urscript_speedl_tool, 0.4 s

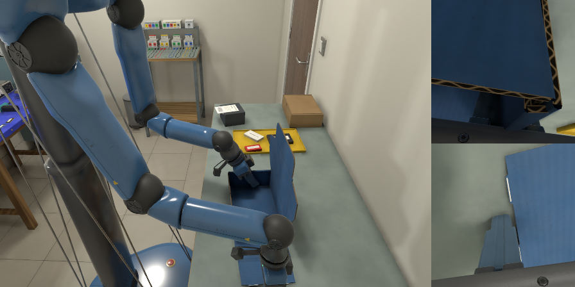R 118 733 409, 0 100 0, -3 0 100, 0. L 122 720 819, 53 85 2, -4 0 100, 14. Base. Camera 745, -2 55 83, 100 3 0

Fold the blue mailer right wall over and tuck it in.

speedl(in_tool([0.000, 0.023, -0.013, -0.01, -0.01, 0.01]), a=5) # right
rq_move(255) # right
speedl(in_tool([0.000, 0.000, 0.000, 0.00, 0.00, 0.00]), a=5) # left
rq_move(223) # left
set_base([0.000, 0.000, 0.000])
